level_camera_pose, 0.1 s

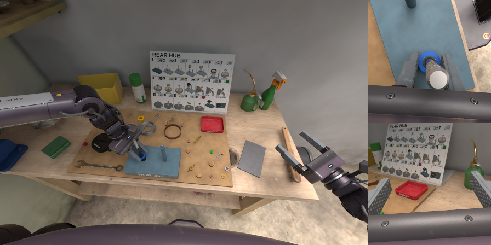R 362 422 261, -45 0 89, 89 0 45, 110. L -174 542 275, 40 89 -19, -44 1 -90, 31. Base. Camera 629, 0 78 63, 100 0 0
R591605315455500589589500545110 L456635319540589481456501410031 B500500500

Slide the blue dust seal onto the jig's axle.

R590605315 L456636319540590482456501410043
